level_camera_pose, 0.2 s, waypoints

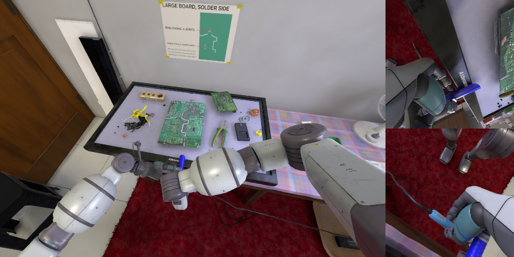R -41 794 241, 8 72 68, -9 69 -72, 13, tips 19 42 152, 29 75 154, 6 76 155. L -70 706 296, 100 -1 -4, -1 -100 -2, 24, tips 21 -35 154, 30 -83 155, 6 -77 154. Base. Head 0 52. Camera 1316, 0 78 62, 100 0 0
R490698310508572568491569428013t500500500i500500500m500500500 L483677324600499496499400498024t500500500i500500500m500500500 B500500500 E500500

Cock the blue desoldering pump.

R490699311509576564489565425000t505529489i501481493m501489496 L483677324600499496499400498008t500496499i500503499m500501500
